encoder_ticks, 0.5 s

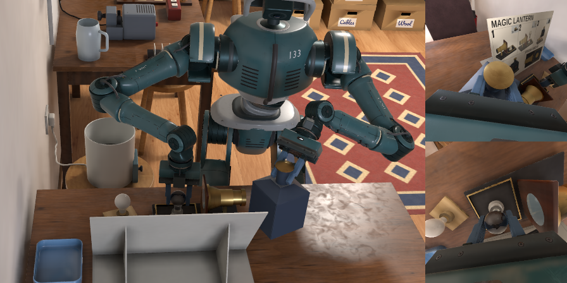R joints 66 58 -73 111 -103 91 -128, 423 -262 89, 0 0 -100, 3 100 0, 43. L joints 58 29 -55 121 -143 75 39, 498 4 246, 67 -49 -56, -59 -81 1, 35. Torso joints 340. Base. Camera 1919 -302 1314, -82 7 -56, 3 100 8
2802,2709,1213,3306,878,3079,594,43,2708,2377,1417,3430,423,2901,2497,35,340,0,0,2048

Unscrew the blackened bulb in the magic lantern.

2801,2708,1216,3305,873,3081,636,54,2708,2378,1418,3431,423,2901,2498,0,340,0,0,2048
